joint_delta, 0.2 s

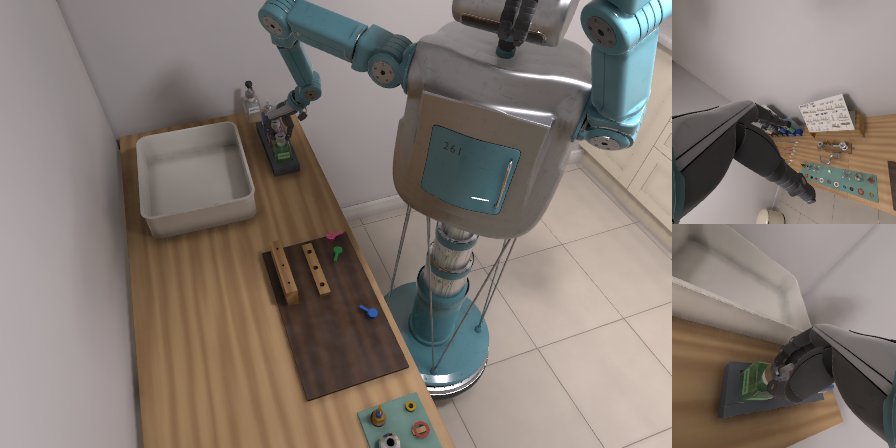R joints 1 103 -111 110 143 52 25, -37 -632 125, 0 0 -100, 22 -98 0, 27, tips 15 26 124, 24 68 125, 6 68 125. L joints 152 -8 -61 20 68 -110 27, 415 60 867, 19 0 -98, -98 0 -19, 96, tips 15 12 123, 21 -106 124, 4 -106 125. Torso joints 436. Base. Camera 1007 134 1133, -59 -31 -75, -47 88 0

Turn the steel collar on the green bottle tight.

R495496495493472511494501t500499500i500501500m501501500 L500500500499500500500500
